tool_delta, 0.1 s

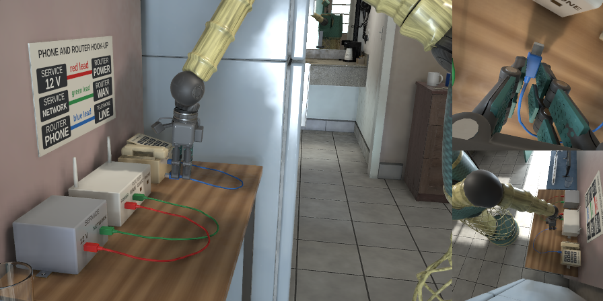R -112 405 1198, -8 99 10, 3 -10 99, 15. Base. Camera 490, 1 28 96, 100 -2 0

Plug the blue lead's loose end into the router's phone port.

R522509519509491513485 B500500500
